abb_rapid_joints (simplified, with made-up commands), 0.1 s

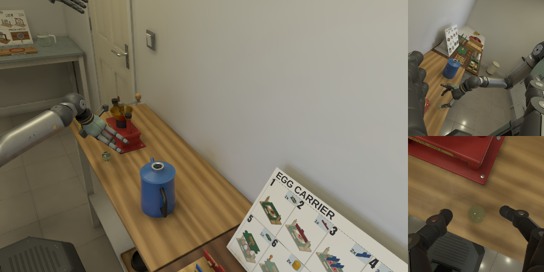R joints -9 14 -27 112 -10 -70 108, 458 -77 99, 44 17 -88, 39 -92 2, 62, tips 0 -41 145, 23 102 129, 0 39 147, -23 103 129. L joints 94 84 -93 110 -15 63 -167, 476 225 590, 1 -99 -12, -90 -6 43, 126, tips 0 76 145, 23 -74 147, 0 -74 147, -23 -74 147. Torso joints 917. Base. Camera 129 -1066 773, 56 64 -54, 78 -62 7
T_ROB_R: MoveAbsJ [-8.6,13.6,-26.7,111.6,-10.3,-69.6,107.9], v10, fine, tool0;
T_ROB_R: g_MoveTo 62.4;
T_ROB_R: Set_thumb [0.0,-40.9,145.1];
T_ROB_R: Set_index [23.0,102.5,129.4];
T_ROB_R: Set_middle [0.0,39.2,146.6];
T_ROB_R: Set_ring [-23.0,103.1,128.7];
T_ROB_L: MoveAbsJ [94.3,84.4,-93.3,109.8,-15.2,63.2,-167.1], v10, fine, tool0;
T_ROB_L: g_MoveTo 126.1;
T_ROB_L: Set_thumb [0.0,75.8,144.9];
T_ROB_L: Set_index [23.0,-74.1,146.5];
T_ROB_L: Set_middle [0.0,-74.1,146.5];
T_ROB_L: Set_ring [-23.0,-74.1,146.5];
Set_torso [916.9];
Set_base [0.0,0.0,0.0];

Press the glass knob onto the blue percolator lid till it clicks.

T_ROB_R: MoveAbsJ [-8.6,13.7,-27.3,108.7,-9.9,-66.2,107.1], v150, fine, tool0;
T_ROB_R: g_MoveTo 62.8;
T_ROB_R: Set_thumb [0.0,-41.2,145.2];
T_ROB_R: Set_index [23.0,102.4,129.4];
T_ROB_R: Set_middle [0.0,39.1,146.6];
T_ROB_R: Set_ring [-23.0,103.3,128.3];
T_ROB_L: MoveAbsJ [94.3,84.5,-93.3,109.9,-15.2,63.2,-167.1], v10, fine, tool0;
Set_base [0.0,0.1,0.0];
